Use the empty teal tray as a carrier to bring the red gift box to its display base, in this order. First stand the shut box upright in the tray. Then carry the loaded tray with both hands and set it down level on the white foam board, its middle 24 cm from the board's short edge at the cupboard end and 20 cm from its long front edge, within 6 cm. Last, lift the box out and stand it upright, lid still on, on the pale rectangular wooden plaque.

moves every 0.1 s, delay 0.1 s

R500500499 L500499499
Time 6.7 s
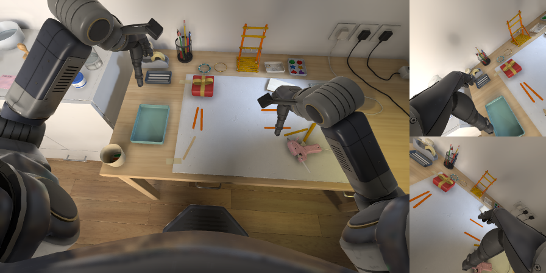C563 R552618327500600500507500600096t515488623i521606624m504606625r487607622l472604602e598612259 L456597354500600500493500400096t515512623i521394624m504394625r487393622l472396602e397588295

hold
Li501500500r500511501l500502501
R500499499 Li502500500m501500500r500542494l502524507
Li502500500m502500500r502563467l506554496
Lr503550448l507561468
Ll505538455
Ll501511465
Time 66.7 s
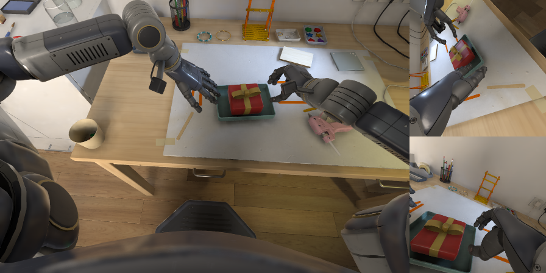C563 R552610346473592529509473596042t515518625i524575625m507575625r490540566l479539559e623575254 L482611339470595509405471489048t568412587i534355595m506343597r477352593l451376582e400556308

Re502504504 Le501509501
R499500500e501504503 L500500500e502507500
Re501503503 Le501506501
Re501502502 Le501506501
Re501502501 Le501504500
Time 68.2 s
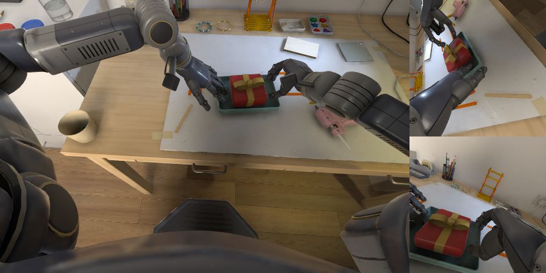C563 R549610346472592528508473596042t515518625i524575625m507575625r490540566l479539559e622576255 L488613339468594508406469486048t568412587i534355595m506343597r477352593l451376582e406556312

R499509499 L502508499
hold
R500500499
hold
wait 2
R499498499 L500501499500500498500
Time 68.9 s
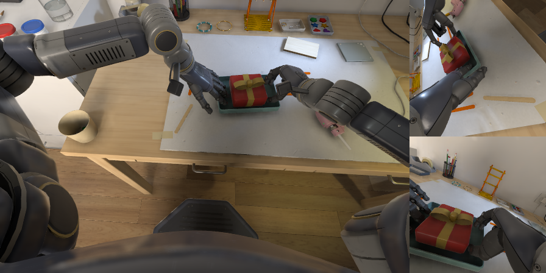C563 R549613346472592528508473596042t515518625i524575625m507575625r490540566l479539559e621578255 L489615339468594508406470487048t568412587i534355595m506343597r477352593l451376582e406558312

R498498499e501498503 L501503500501500496500e495504498
Re501497504 L501505500501500495500e494506496
R498499500 L501505500501500495500
R498499500 L500505500500501495500
R498500499 L501504500500501495500
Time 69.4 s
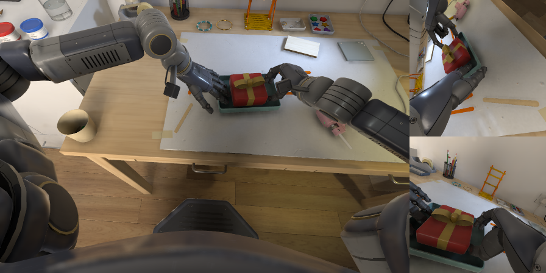C563 R548612346472592528508473596042t515518625i524575625m507575625r490540566l479539559e622576256 L490616339477597510403478487048t568412587i534355595m506343597r477352593l451376582e403560310

R497500499 L502504500501500495500
R496499499 L503503500501500496500
R496499499 L503503500
R496500499 L504502500500501498500
R496500498 L504502499500501498500m500498498
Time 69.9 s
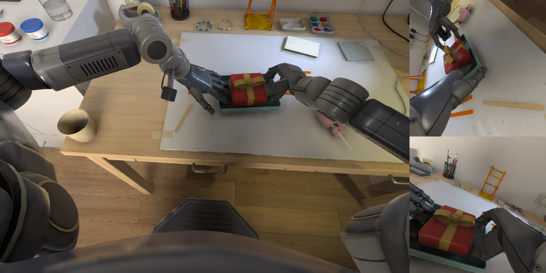C563 R547612346473592528508473596042t514519625i523575625m507575625r490540566l479539559e621577257 L492618340483598510402485487047t568412587i534355595m505345600r477352593l451376582e401564308

R495499498 L504502499500500498500
R495496498 L504499499m500496495
R496493499t502499500 L503494499
R496489499t503499500 L503489499m500494492
R497487498 L502486499m500493491
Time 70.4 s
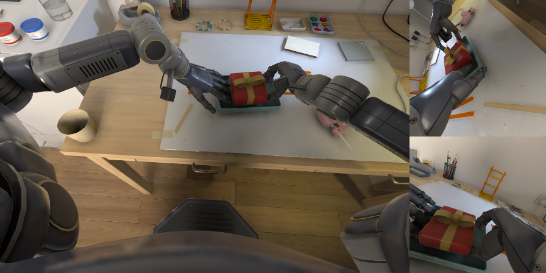C563 R547609346473592528509473596042t513519624i523576625m507575625r490540566l479539559e621576258 L492617340485598510402486487046t568412587i534355595m505347602r477353594l451376582e401565308

R496491497t504498500 L502489499m500493490
Lm500492489
Rt504498500
Rt504498500i502499500 Lm500492488
R497498499t505498500 L503496499m500491487
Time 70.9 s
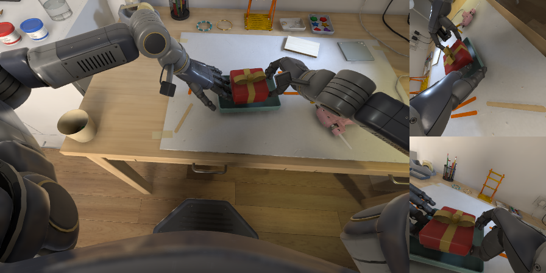C563 R547607346473592529509473596042t514519624i523576625m507575625r490540566l479539559e621574259 L492614340484598510402485487047t568412587i534355595m506346602r477353594l451376582e402563308

R497489499e502489503 L504487499m500491486r500499498e501492503
R500482502500498501500 L506479502m500491485e506488505
R508483512500497500500 L515480510501499498500e513490510
R517488522500496500500t505499501 L525486518501498498500m499490484r500499500
R523494529500496501500 L531492523501497498500m499490483r500500501
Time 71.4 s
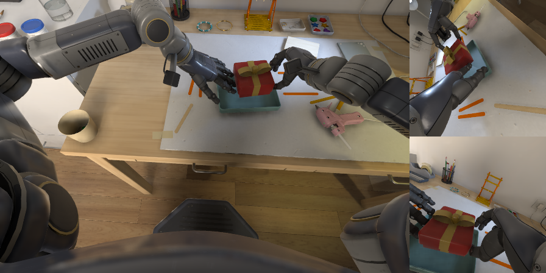C563 R552600352473592527506473596042t515518624i524575625m507575625r490540566l479539559e623566259 L497608345484598510402485485047t568412587i534355595m507345600r477352593l451376582e407559312

R525498531500495501500 L534496524502496498500
R524499532501495501500 L534497524502496498500m499490483
R524499532501495501500e498488511 L534497525502497497500m498490483e534498514
R524499531500495500500e496493514 L534497525502497497500m498490482e534498513
R524499531500496500500e494504517 L535497525502497497500e535499511
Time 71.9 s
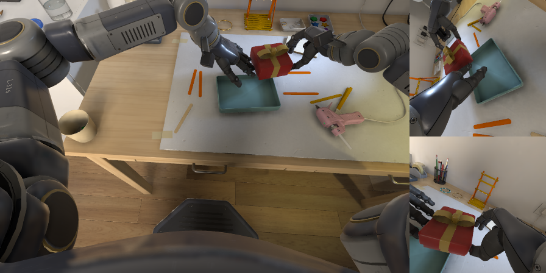C563 R568600369470592525498473596042t515519624i524576625m507575625r490540566l479539559e623560263 L513608358484598511403487478048t568412587i534355595m506344599r477352593l451376582e424558320

R524499532501496501500e492512520 L535497525502497497500m498490481
R524500532501495501500t505498500e490514523 L535497525502496498500m499490482
R523500532500495500500e487516526 L534497525503496498500m499491483
R523500532500495500500e485514527 L534496525503497497500m499492484
R523500532500496500500i500499500 L534496525502497497500m499492484
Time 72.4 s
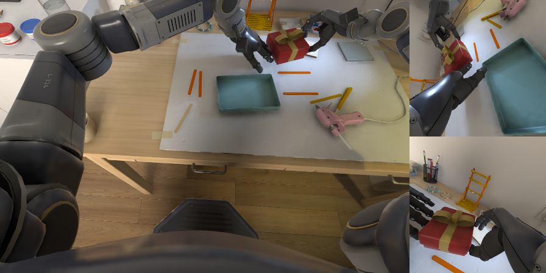C563 R583599387468592523491473596042t515518624i524576625m507575625r490540566l479539559e617566274 L530609372484598512405488471048t568412587i534355595m506344599r477352593l451376582e445558323

R523500532500496500500t504498501 L535497525502497497500m499492484
R521502530500495500500 L534498524503497498500m499492484
R518505526501496500500 L530501521503497498500m500492484
R510512517501497500500 L521507513m500492484
R501519508500498500500i502499500 L512514505m499492484
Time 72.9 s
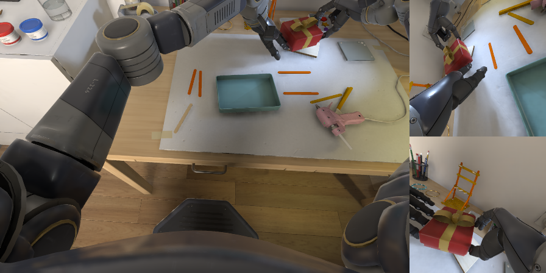C563 R596602402466592522486472595042t515518625i523575625m507575625r490540566l479539559e605568291 L544611384484598512407489465048t568412587i534355595m505344599r477352593l451376582e469559319

R496519502 L507515501501500498500m499492484
R494515499 L505511499m499492484
R494512498 L504505497m499492484
R493509498 L504501497m499492484
R492507498 L504501498m499492484
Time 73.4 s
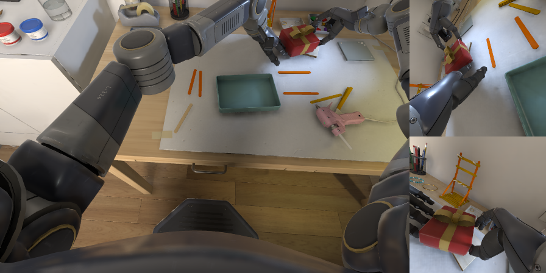C563 R598609403467592522486472595042t515519625i523576625m507575625r490540566l479539559e603571292 L545618385485598513407491464048t568412587i534355595m506343598r477352593l451376582e471563319

R492507498 L503501498m499492484
R494505499t504498499 L503501496m499492484
R496504500 L502502496499500501500m499492484
R498502501 L499501496497500502500m500493485
R499501500t503497500i502498500 L498500495496500502500m500495488
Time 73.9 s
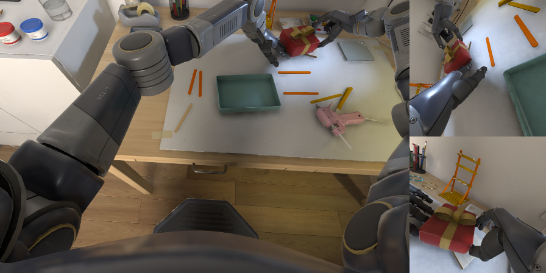C563 R599611404466592521486473595042t516518624i524575625m507575625r490540566l479539559e601572294 L545619385486598512407491464050t568412587i534355595m505340593r477352593l451376582e471563319

R499499500 L496498494496500502500
R499498499t502498501i500499501 L494496494496500502500
R500497499 L494496495m500499498
Rt499501501i499501500 Lm500502505
Rt498502500i499501499 L498498498m501505511
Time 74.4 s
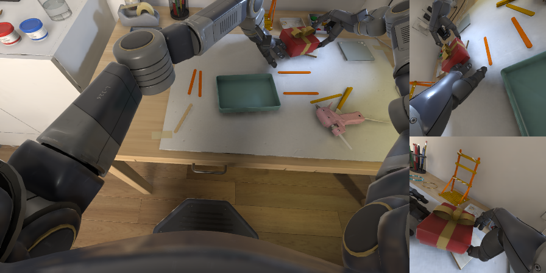C563 R599611404466592521485473595044t518516625i525574626m507575625r490540566l479539559e600571295 L543619383483598507407487465051t568412587i534355595m505337586r477352593l451376582e471563319

Rt497502500 Lm501505511
Lm500504508
hold
R498498498 L498499498
L497499497
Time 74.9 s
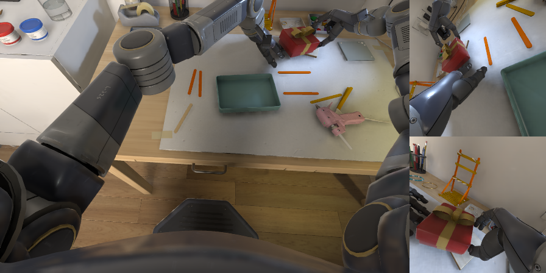C563 R599611404466592521485473595042t515518625i524575625m507575625r490540566l479539559e600571295 L543619383483598507407487465049t568412587i534355595m505343597r477352593l451376582e471562319

R498499498
hold
hold
hold
R502496496 L495494495500500501500
R505492495t500496500i500505500m499504500 L491489491e486493506
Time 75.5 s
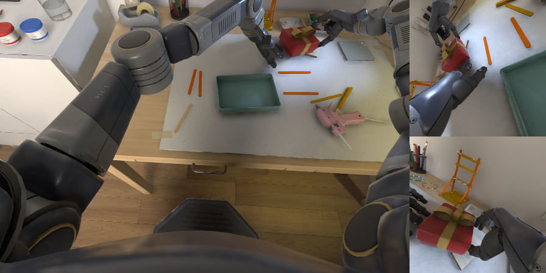C563 R599611404466592521485473595042t515518625i524575625m507575625r490540566l479539559e601571295 L542619383483598507407486465048t568412587i534355595m505343597r477352593l451376582e469562319

R506485494t500488500i500513500m499513500 L488482489500499501500e480488507
R504478493t500480500i500520500m500520500 L488476487499499501500
R503472492500500499500t500479500i500520500m500523500e509486495 L487469485499500501500
R499469492499499498500t500483499m500516500e508480496 L486465483499500501500
R488474495498498494500e504482499 L482467479
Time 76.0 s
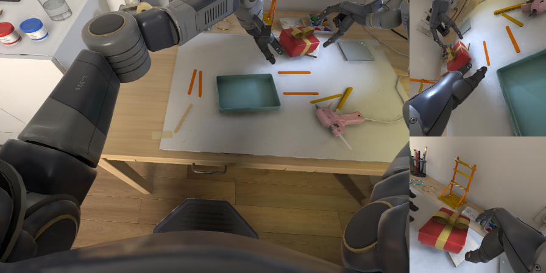C563 R602601401467592521485473595088t515495625i524598625m506599626r490540566l479539559e605565291 L536606377481598506408484464048t568412587i534355595m505343597r477352593l451376582e456554322

R477482498496497489500i500504500 L480471475
R469489500495496486500 L478475473
R467493501495496486500 L479477473
R468495501495496486500 L480478474
R471498500495497487500 L482480476
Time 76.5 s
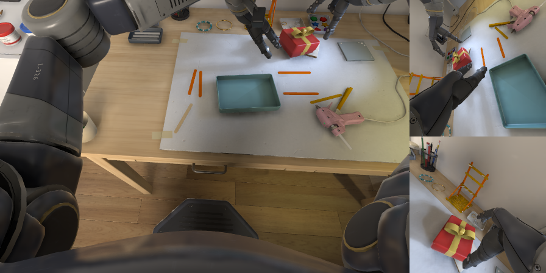C563 R590594401487598511474486595096t515490624i524604625m506604625r490540566l479539559e603556294 L525592363480598506408484464048t568412587i534355595m505343597r477352593l451376582e439548322

R480506500497498491500 L487486483
R489514500499499496500t500498499i500502499m500503500 L493493491e496493499
R496512499 L498497496
R498504499500499500500 L500499498500500501500
hold
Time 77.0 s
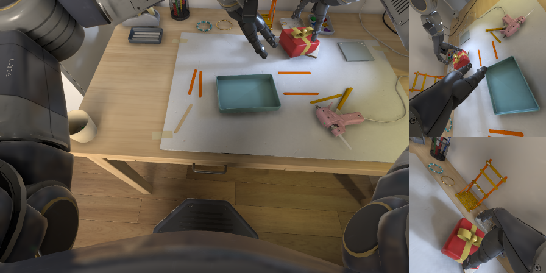C563 R583598401498600507470493595096t515488623i524605624m506606625r490540566l479539559e601555296 L521587357480598505408483464048t568412587i534355595m505343597r477352593l451376582e434545321

R499498499500500500500
hold
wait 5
L499499500
hold
L500500500
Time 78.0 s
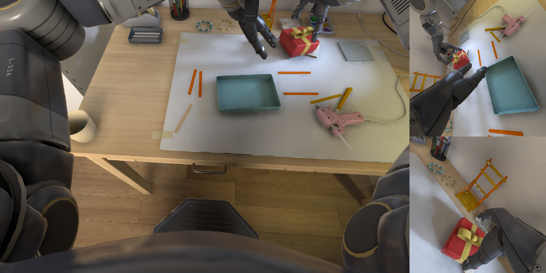C563 R583598401498600507470493595096t515488623i524606624m506606625r490540566l479539559e601555296 L521587358479598506408483464048t568412587i534355595m505343597r477352593l451376582e435545321

hold
hold
hold
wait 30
R500507499
R500516499500499499500
